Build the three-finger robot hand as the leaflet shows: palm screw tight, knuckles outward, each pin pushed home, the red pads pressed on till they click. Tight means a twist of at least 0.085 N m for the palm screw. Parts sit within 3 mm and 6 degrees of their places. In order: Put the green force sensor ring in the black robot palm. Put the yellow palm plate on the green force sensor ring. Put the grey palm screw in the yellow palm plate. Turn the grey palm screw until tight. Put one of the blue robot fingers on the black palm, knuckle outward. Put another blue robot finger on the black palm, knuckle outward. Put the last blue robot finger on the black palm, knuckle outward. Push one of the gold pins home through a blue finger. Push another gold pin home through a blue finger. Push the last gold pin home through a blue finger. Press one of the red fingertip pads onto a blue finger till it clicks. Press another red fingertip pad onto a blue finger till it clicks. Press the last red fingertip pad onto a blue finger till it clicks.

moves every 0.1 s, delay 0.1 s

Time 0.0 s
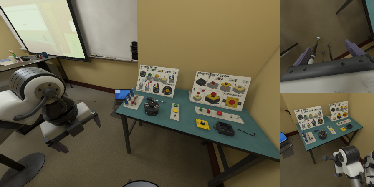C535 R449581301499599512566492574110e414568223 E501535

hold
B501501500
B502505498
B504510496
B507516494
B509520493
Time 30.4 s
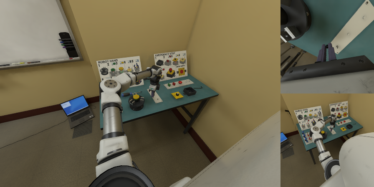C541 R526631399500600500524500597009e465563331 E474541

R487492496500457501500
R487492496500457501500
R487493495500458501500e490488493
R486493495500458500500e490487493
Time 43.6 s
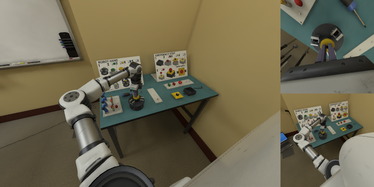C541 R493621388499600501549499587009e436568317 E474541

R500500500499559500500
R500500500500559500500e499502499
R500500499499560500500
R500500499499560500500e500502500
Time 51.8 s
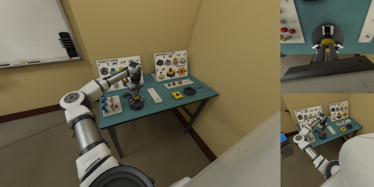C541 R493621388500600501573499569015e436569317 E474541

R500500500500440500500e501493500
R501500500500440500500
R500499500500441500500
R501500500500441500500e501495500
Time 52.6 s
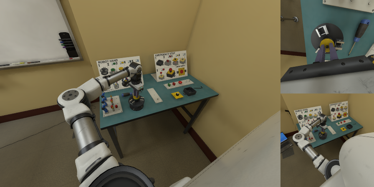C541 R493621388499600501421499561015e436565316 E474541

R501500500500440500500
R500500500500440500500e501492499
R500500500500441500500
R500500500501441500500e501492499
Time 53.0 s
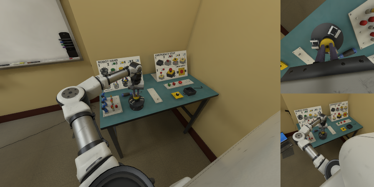C541 R493621388499600501405500470015e437562316 E474541

R500500500501440500500
R500500500500440500500e502491499
R500500500500440500500
R501500500500441500500e502491499
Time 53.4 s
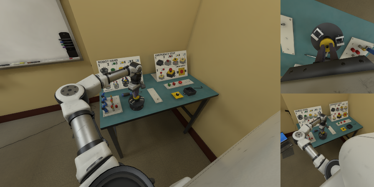C541 R493621388499600501451500413015e438559316 E474541

R500500500501441500500
R500499500501440500500e503488499
R500500500500444500485
R500500500500464500500
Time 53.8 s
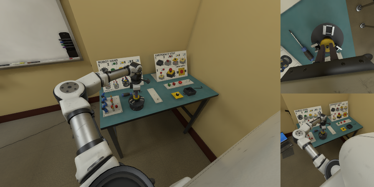C541 R493621388499600501533501406015e439555316 E474541

hold
hold
hold
hold
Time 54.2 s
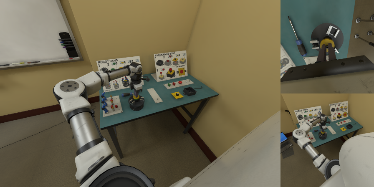C541 R493621388499600501544501410008e439555315 E474541

R500500500500504500500
R500500500500524500500e499503500
R500500500500545500500
R500500500500557500500e497510501
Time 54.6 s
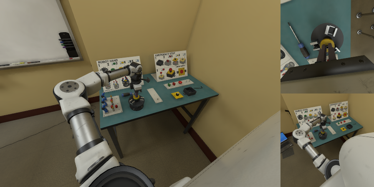C541 R493621388499600501502501400008e438556316 E474541

R500500501499559500500e498509501
R500500501499560500500e499507501
R500500501500560500500
R500500501500559500500e498509501
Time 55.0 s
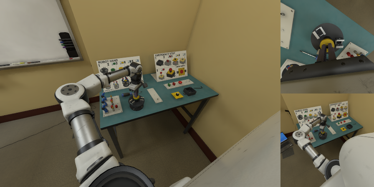C541 R493621388499600501433500426008e437560316 E474541

R500500501500559500500e499507501
R500500501500560500500
R500500501500560500500e500507502
R500500501499559500500
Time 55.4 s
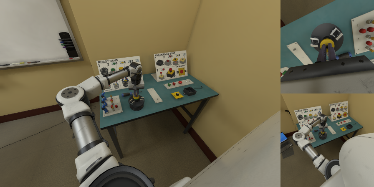C541 R493621388499600501400499503008e437563316 E474541

R500500501499559500500e500505501
R500500501500560500500
R500500501500560499500e499504500
R501500501500560499500
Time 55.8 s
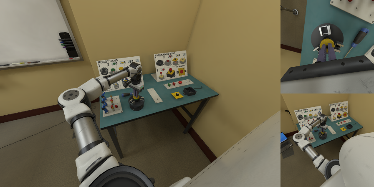C541 R493622388499600501437499577008e436566317 E474541

R501500501500560500500e500505501
R501500501500560500500
R501500501500559500500e500503500
R501500501500559500500
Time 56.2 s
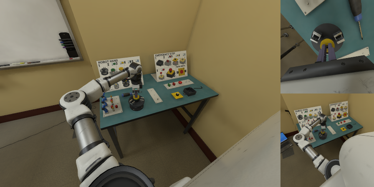C541 R493621388499600501528499596008e436568317 E474541

R500500500500560500500e500504501
R500500500499560500500e500501500
R500500500499560500500
R500500500499559500500e500503500
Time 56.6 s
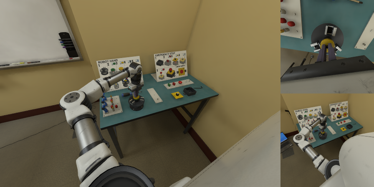C541 R493621388499600501586500551008e436569317 E474541

R500500500499559500500
R500500500499560500500e500502500
R500500500499556500514
R500500500500536500507
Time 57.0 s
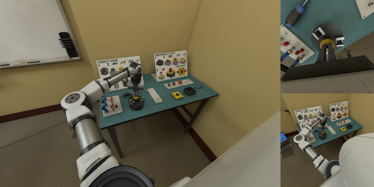C541 R493621388499600501595501469008e436570317 E474541

hold
R499500500500502500500
hold
hold
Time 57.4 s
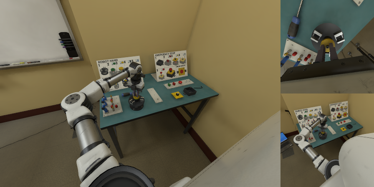C541 R493621388499600501591501458015e436571317 E474541

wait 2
R500500500500476500500e500498500
R500500500500452500500e500494499
R501500500500441500500
R501500500501441500500
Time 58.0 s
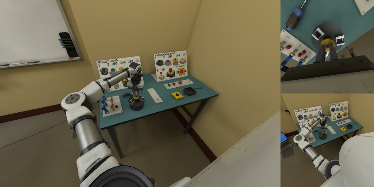C541 R493621388499600501600501500015e436570317 E474541

R500500500501441500500e499497499
R500500500500440500500
R500500500500440500500e500493499
R500501500500441500500
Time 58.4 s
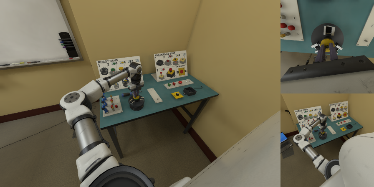C541 R493621388499600501565500576015e436569317 E474541

R500500500501441500500e500494499
R500500500501440500500
R500499500500440500500e501494500
R500500500500440500500
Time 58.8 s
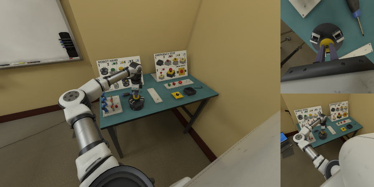C541 R493621388499600501485499599015e436566316 E474541

R500500500500441500500e501494500
R500500500500441500500
R500499500500440500500e501494500
R501500500501440500500
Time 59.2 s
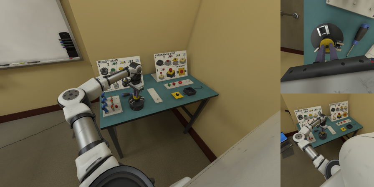C541 R493621388500600501415499553015e437565316 E474541

R501500500501441500500e501492499
R500500500500441500500
R500499500500440500500e502492500
R500500500500440500500
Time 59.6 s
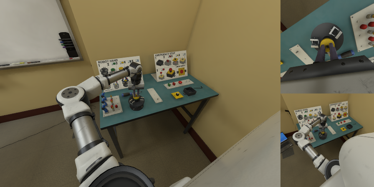C541 R493621388499600501405500470015e437562316 E474541

R500500500500441500500e502490499
R500500500500441500500
R500499500501440500500e502490499
R500500500501440500500
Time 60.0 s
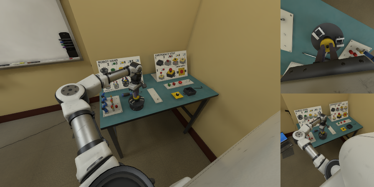C541 R493621388499600501460500408015e438558316 E474541

R500500500500440500500e502490498
R500500500500445500485
R500500500500465500500
R500500500500486500500
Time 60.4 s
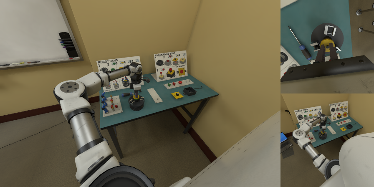C541 R493621388499600501539501408015e439555316 E474541

hold
hold
hold
R499500500500504500500
